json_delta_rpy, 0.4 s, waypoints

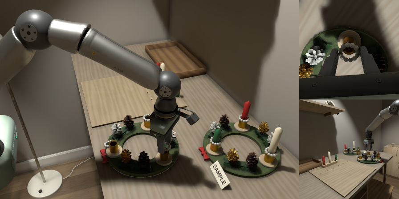R 623 -206 971, -1 0 -100, -74 -67 0, 40. Camera 387 -767 1572, 26 78 -57, 94 -33 -1

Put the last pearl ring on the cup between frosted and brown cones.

{"arm": {"position": {"x": 0.5, "y": -0.3, "z": -7.3}, "rotation": {"roll": -0.2, "pitch": -0.2, "yaw": -0.1}, "grip": 0.34}}
